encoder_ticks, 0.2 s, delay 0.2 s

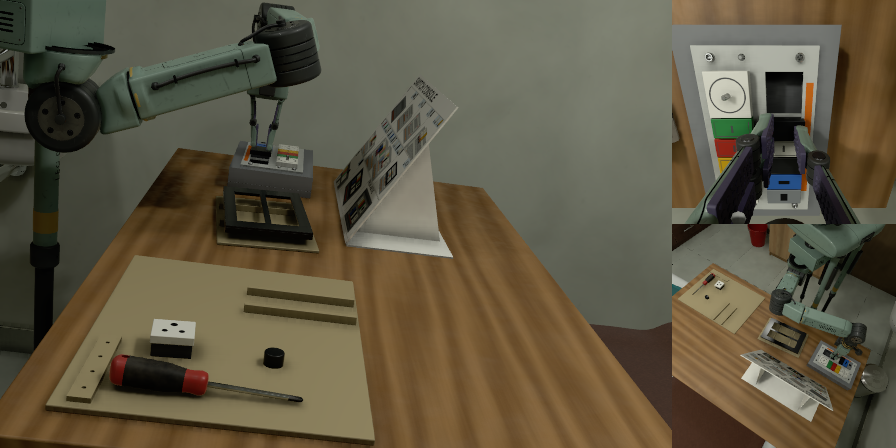R joints -23 111 -86 94 -69 91 11, 381 496 90, 0 0 -100, -96 -29 0, 20. Torso joints 584. Base. Camera 939 -1144 454, -21 93 -29, 96 26 14
1789,3309,1064,3122,1262,3088,2178,20,584,0,0,2048

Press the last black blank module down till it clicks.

1789,3299,1054,3130,1252,3077,2182,20,584,0,0,2048
